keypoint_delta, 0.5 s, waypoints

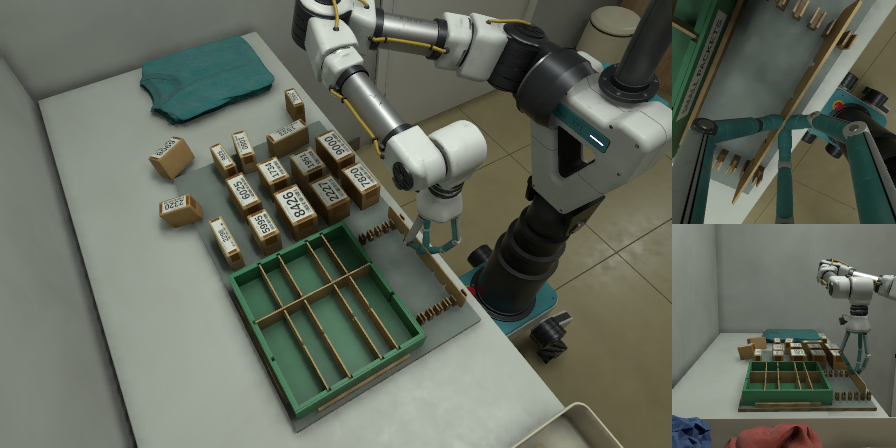R 179 806 502, 0 100 0, 87 0 50, 0, tips 0 -7 198, 4 4 199, -4 4 198. Base. Camera 875, -1 82 57, 100 1 0

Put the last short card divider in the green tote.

R493420494481501485521501514t500518492i477485488m523485488 B500500500
